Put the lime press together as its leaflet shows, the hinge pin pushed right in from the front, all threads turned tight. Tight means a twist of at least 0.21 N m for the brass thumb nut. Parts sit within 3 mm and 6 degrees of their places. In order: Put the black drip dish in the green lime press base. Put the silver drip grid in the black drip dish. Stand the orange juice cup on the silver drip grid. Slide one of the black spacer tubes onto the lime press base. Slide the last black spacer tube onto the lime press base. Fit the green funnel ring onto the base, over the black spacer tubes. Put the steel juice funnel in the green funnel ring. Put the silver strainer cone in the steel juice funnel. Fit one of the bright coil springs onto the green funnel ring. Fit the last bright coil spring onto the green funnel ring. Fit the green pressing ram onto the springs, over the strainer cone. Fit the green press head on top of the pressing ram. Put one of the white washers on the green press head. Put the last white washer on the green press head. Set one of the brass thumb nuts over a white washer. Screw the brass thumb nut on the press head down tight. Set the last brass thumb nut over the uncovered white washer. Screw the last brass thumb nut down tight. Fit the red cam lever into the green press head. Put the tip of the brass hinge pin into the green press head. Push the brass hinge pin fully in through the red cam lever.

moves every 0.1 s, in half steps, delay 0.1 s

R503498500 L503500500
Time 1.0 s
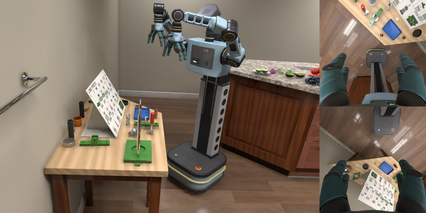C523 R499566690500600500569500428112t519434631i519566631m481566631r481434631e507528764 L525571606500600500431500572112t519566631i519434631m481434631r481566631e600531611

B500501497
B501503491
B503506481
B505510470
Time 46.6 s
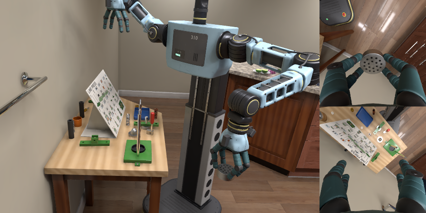C523 R449532560500600500572500430112t519434631i519566631m481566631r481434631e457504632 L558617413493600496553500415043t518530631i519471630m481471631r481530630e625544455

L413466618503548497500i501515496m501513497r501485496
L412466620503550497500i501515496m501513497r501485496
L412466620503550497500i501515496m501513497r501485496
L412466620501550499500i501515496m501513497r501485497
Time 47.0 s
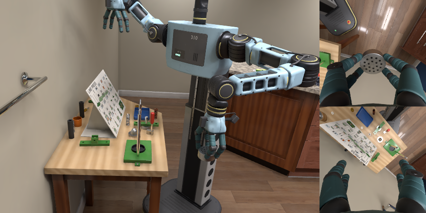C523 R449532560500600500572500430112t519434631i519566631m481566631r481434631e457504632 L544612431494600498529500404043t518530631i519471630m481471631r481530630e621545452

L413464621501550499500i501515496m501513497r501485497e421514467
L413464621500550497500i501515496m501513497r501485497
L415464620500550497500i501515496m501513497r501485496
L415466620500550497500i501515496m501513497r501485496
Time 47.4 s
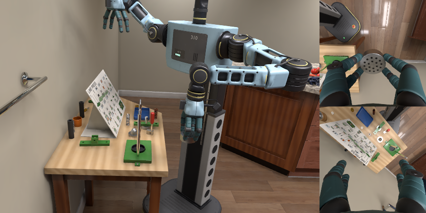C523 R449532560500600500572500430112t519434631i519566631m481566631r481434631e457504632 L530606450495600500503500400043t518530631i519471630m481471631r481530630e609548447

L413466618501548499500i501515496m501513497r501485496
L413466618501548499500i501515496m501513497r501485496
L413466618500548500500i501515496m501513497r501485497
L415466620500550500500i501515496m501513497r501485497
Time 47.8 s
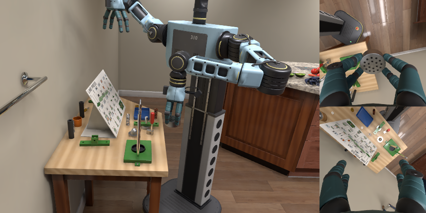C523 R449532560500600500572500430112t519434631i519566631m481566631r481434631e457504632 L517601468497600500476500403043t518530631i519471630m481471631r481530630e591551443

L415466620500550500500i501515496m501513497r501485497e353490521
L415466620500550500500t500491498i501515496m501513497r501485496e357488531
L415468620499548499500i501515496m501513497r501485496
L416476618499548499500i501515496m501513497r501485496
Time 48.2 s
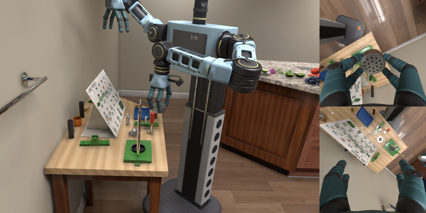C523 R449532560500600500572500430112t519434631i519566631m481566631r481434631e457504632 L503596486498600501451500413043t518529631i519471630m481471631r481530630e568550445

L420488614500546500500i501515496m501513497r501485496
L429504600500542500500i501515496m501513497r501485496
L441522584500538500500i501516496m501513497r501485497
L456544562500534500500i501516496m501513497r501485497
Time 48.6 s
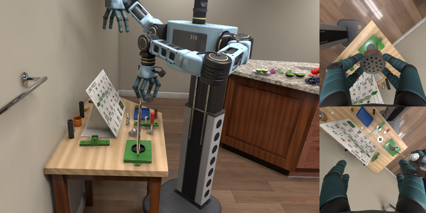C523 R449532561500600500572500430112t519434631i519566631m481566631r481434631e457504632 L490593504500600500431500428042t519529631i519471630m481471631r481529630e548549455

L470568544501530501500i501516496m501513497r501485497
L483594526500522503500i501516496m501513497r501485496
L492616512500514503500i501516496m501513497r501485496
L500630503i501516496m501513497r501485496
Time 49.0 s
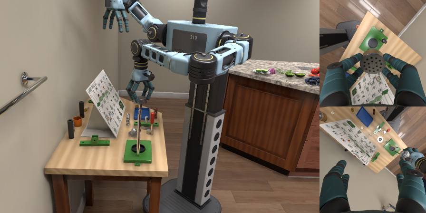C523 R449532561500600500572500430112t519434631i519566631m481566631r481434631e457504632 L483602513501600500420501440042t519529631i519471630m481471631r481530630e540552462

L503636500i501516496m501513497r501485496
L506638497i501516496m501513497r501485496
L506640497i501516496m501513497r501485496
L506640497i501516496m501513497r501485497
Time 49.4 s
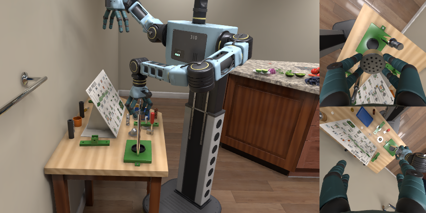C523 R449532560500600500572500430112t519434631i519566631m481566631r481434631e457504632 L483622514501600500418501443042t519529631i519471630m481471631r481529630e540560464

L506636497i501516496m501513497r501485497
L504628496i501516496m501513497r501485497
L504614496i501516496m501513497r501485496
L504598496i501516496m501513497r501485496
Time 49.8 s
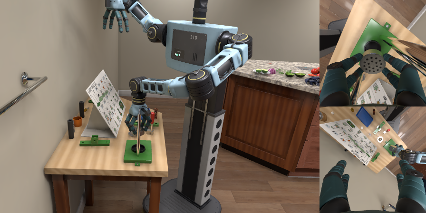C523 R449532561500600500572500430112t519434631i519566631m481566631r481434631e457504632 L483643514501600500418501443042t519529631i519471630m481471631r481530630e541569468

L506578497i501516496m501513497r501485496
L507550496i501516496m502513497r501485496
L506526497i501516496m502513497r501485496
Li501516496m502513497r501485496
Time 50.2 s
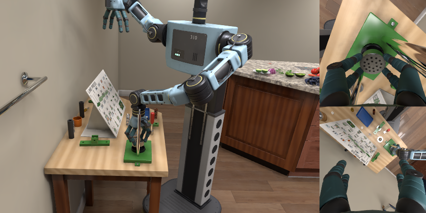C523 R449532561500600500572500430112t519434631i519566631m481566631r481434631e457504632 L483657514501600500418501443042t519529631i519471630m481471631r481529630e541575473

Li501516496m502513497r502485497
Li502516496m502513497r502485497
Li502516496m502513497r502485496
Li502516496m502513497r502485496
Li502516496m502513497r502485496
L503500497i502516496m502513498r502485497
Li502516496m502513498r502485497
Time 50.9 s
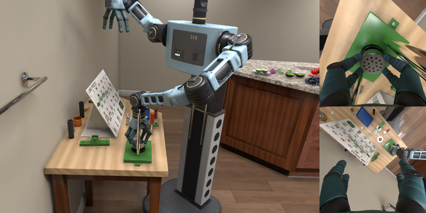C523 R449532561500600500572500430112t519434631i519566631m481566631r481434631e457504632 L483658513500600500418500443042t519529631i519471630m481471631r481529630e542575473

Li502516496m502513497r502485497
Li502516496m502513497r502485497
Li502516496m502513497r502485497
Li502516496m502513497r502485496
Li502516496m502513497r502485496
Li502516496m502513497r502485496
Li502516496m502513497r502485497
Li502516496m502513497r502485497
Li502516496m502513497r502485497
Li502516496m502513497r502485496
Li502516496m502513497r502485496
L506498500501500501500i502516496m502513497r502485496
L507498499506500503500i502516496m502513497r502485496
L507502499507500505500i502516496m502513497r502485497
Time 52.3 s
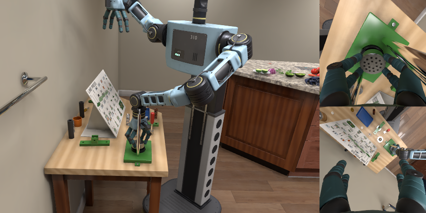C523 R449532561500600500572500430112t519434631i519566631m481566631r481434631e457504632 L483658513500600500418500443042t519529631i519471630m481471631r481529631e542575472

L507506499i502516496m502513497r502485497
L506510500i502516496m502513497r502485497
L503512500i502516496m502513497r502485496
L503514500i502515496m502513497r502485496
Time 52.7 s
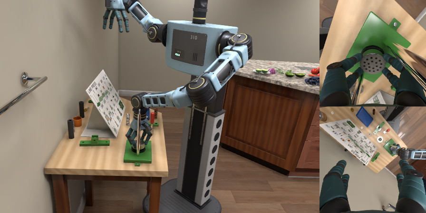C523 R449532560500600500572500430112t519434631i519566631m481566631r481434631e457504632 L484659513498600503418500443042t519529631i519471630m481471631r481530631e544576471

L503514500i502515496m502513497r502485496
L503514500i502516496m502513497r502485496
L503514500i502516496m502513497r502485496
L503498500i502515496m502513497r502485496
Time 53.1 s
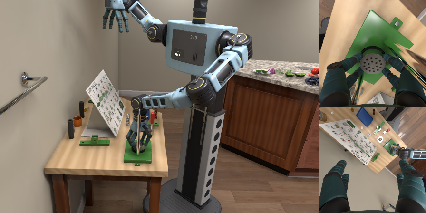C523 R449532561500600500572500430112t519434631i519566631m481566631r481434631e457504632 L484661513498600503418500443042t519529631i519471630m481471631r481530631e544577472

Li502515496m502513497r502485496
Li502513497m502512497r502492498
Li502514497m502507499r502492499
Li502514496m502505499r502492498
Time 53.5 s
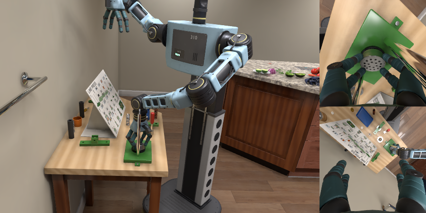C523 R449532561500600500572500430112t519434631i519566631m481566631r481434631e457504632 L484661513498600503418500443040t519528630i519472630m481476630r481525629e544577472

Li502514496m502505499r502492498
Li502514496m502505499r502492498
Li502514496m502505499r502492498
Li502514496m502505499r502492498
Li502514496m502505499r502492498
Li502514496m502505499r502492498
Li502514496m502505499r502492498
L503500500i502514496m502505499r502492498
L501502501i502514496m502505499r502492498
L500504503i502514496m502505499r502492498
L500506503i502514496m502505499r502492498
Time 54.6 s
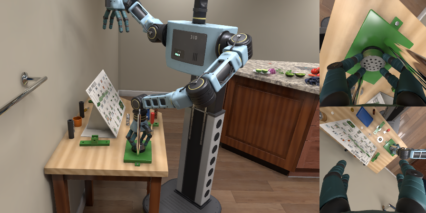C523 R449532561500600500572500430112t519434631i519566631m481566631r481434631e457504632 L484661513498600503418500443040t519528630i519472630m481476630r481525630e544577472

L503498500i502514496m502505499r502492498
L503498500t499492498i502514496m502505499r502492498
Li502514496m502505499r502492498
Li502514496m502505499r502492498
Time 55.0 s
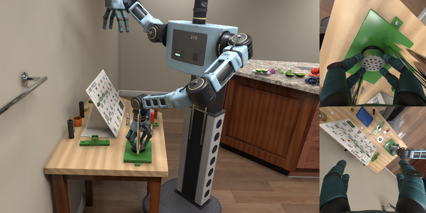C523 R449532561500600500572500430112t519434631i519566631m481566631r481434631e457504632 L483661513498600503418500443039t518528630i519472630m481476630r481525630e544577472

Li502514496m502505499r502492498
Li502515496m502505499r502492498
Li502515496m502505499r502492498
Li502515496m502506499r502493498
Li502515496m502506499r502493498
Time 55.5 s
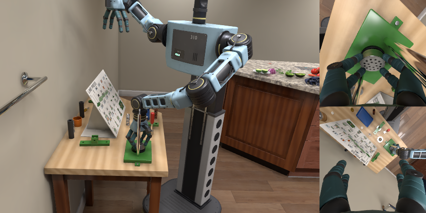C523 R449532561500600500572500430112t519434631i519566631m481566631r481434631e457504632 L483661513498600503418500443039t518528630i519472630m481476630r481524630e544577472

Li502515496m502505499r502493498
Li502515496m502505499r502492498
Lt500495499i501510498m501504499r501495499
Lt500499500i500502500m500501500r500499500
Lt500501500i500498500m500498500r500502500
Lt500503500i500497500m500497500r500503500
Lm500497500
hold
L501500501t500504500i500495500m500492500r500507500
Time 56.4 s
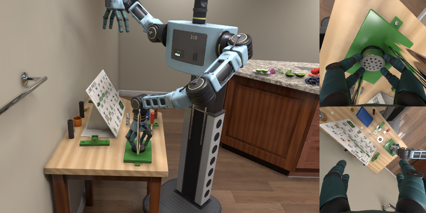C523 R449532561500600500572500430112t519434631i519566631m481566631r481434631e457504632 L483661513498600503418500443046t518531630i519469630m481473630r481527630e544577472

Lt500504501i500496501m500492501r500508501
hold
Lr500504501
Lm500498500
